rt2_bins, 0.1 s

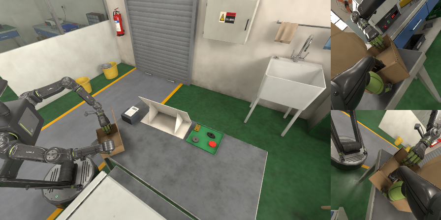R 577 -261 838, 3 -2 -100, -39 92 -3, 3, tips 16 38 124, 19 57 125, 5 54 124, -12 51 121, -28 54 110. L 550 -37 830, 6 -22 -97, -25 94 -23, 30, tips 15 -26 123, 21 -70 125, 4 -72 124, -12 -73 121, -28 -71 109. Base. Camera 838 -956 1825, 18 70 -69, 96 -27 -3

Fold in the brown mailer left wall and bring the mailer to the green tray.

0 128 128 128 128 128 128 255 128 128 128 128 128 128 128 128 128 128 128 128 128 128 128 128 128 128 129 128 128 221 128 127 128 128 129 128 128 129 128 128 128 128 128 128 128 128 128 128
